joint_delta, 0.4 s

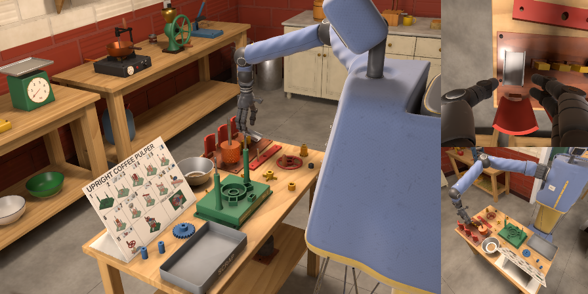R joints 105 59 -126 73 -69 13 17, 788 -705 83, 0 0 -100, 5 100 0, 64, tips 0 -44 177, 15 42 178, -15 42 178. Torso joints 661. Base. Camera -177 1094 1057, 47 -75 -47, -86 -50 -6

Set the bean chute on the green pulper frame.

R471498505493524494502476t500512500i500488500m500488500
